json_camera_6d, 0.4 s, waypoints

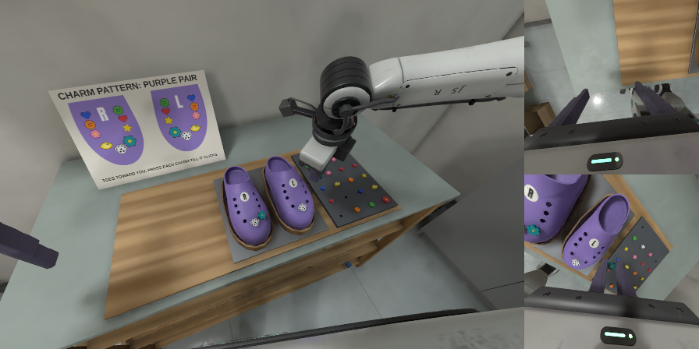R 141 -4 494, 12 43 89, 60 -75 28, 20. L -390 145 287, 0 65 76, 94 -26 22, 110. Base. Head -7 49. Camera 1334, 0 -65 -76
{"right": {"position": [0.141, -0.004, 0.494], "rotation": [-0.788, -0.507, 0.348, 0.604, -0.746, 0.281], "gripper": 0.020}, "left": {"position": [-0.390, 0.145, 0.287], "rotation": [-0.339, -0.712, 0.615, 0.941, -0.256, 0.222], "gripper": 0.110}, "base": [0.000, 0.000, 0.000], "head": [-0.122, 0.859]}

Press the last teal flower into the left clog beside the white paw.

{"right": {"position": [0.086, 0.042, 0.448], "rotation": [-0.797, -0.506, 0.331, 0.585, -0.784, 0.210], "gripper": 0.018}, "left": {"position": [-0.390, 0.146, 0.286], "rotation": [-0.341, -0.711, 0.615, 0.940, -0.262, 0.218], "gripper": 0.110}, "base": [0.000, 0.000, 0.000], "head": [-0.123, 0.859]}
